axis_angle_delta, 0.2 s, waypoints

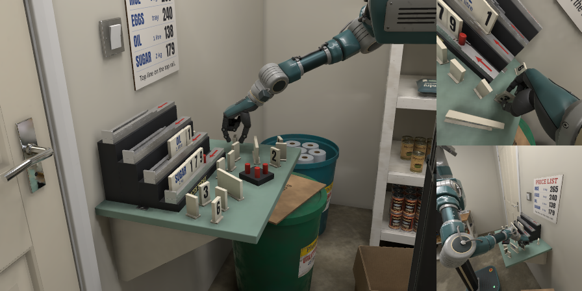R 468 -259 847, 7 1 -100, 99 13 7, 12, tips 15 28 124, 16 66 125, 6 43 74, -10 40 66, -22 39 59. Base. Camera 128 951 1331, 29 -88 -37, -95 -30 -4

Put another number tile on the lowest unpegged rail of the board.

position: 0.0 0.0 -0.7; rotation: -0.25 -0.40 0.88 0.2; gripper: 0.8; thumb: 0.0 0.3 0.0; index: 0.0 -0.5 0.0; middle: 0.0 0.0 0.0; ring: 0.0 0.0 0.0; little: 0.0 0.0 -0.1
base: 0.0 0.0 0.0
